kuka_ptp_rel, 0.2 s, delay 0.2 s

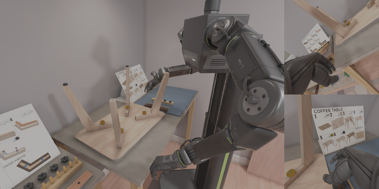R joints -47 26 15 128 -1 -52 108, 293 -387 159, 53 30 -79, 24 -95 -21, 21, tips 13 16 104, 13 63 105, 5 37 62, -8 34 56, -18 33 50. L joints 27 69 -101 105 -56 -38 125, 301 283 61, 19 -5 -98, -93 29 -20, 13, tips 13 -27 104, 17 -52 106, 3 -52 105, -11 -52 102, -23 -54 92. Torso joints 898. Base. Camera 394 726 605, -6 -92 -39, -100 7 -1

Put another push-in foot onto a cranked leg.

R: PTP_REL {A1 -1.95, A2 -4.84, A3 0.50, A4 -2.75, A5 -8.08, A6 -2.12, A7 7.50}
L: PTP_REL {A1 0.03, A2 -0.05, A3 -0.01, A4 0.03, A5 0.14, A6 -0.04, A7 -0.15}
L: GRIP(12.8)
